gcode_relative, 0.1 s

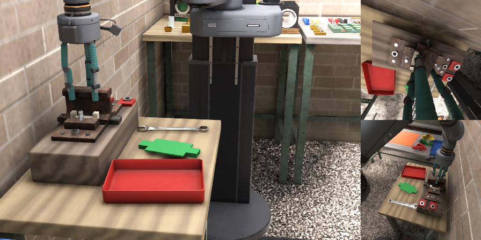R 549 -319 167, -1 0 -100, -50 -86 1, 55. Base. Camera 1583 81 521, -92 -14 -37, -14 99 -1

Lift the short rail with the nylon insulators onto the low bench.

G91 G1 X0.0 Y0.0 Z5.1 A0.0 B0.0 C0.0 S30.2
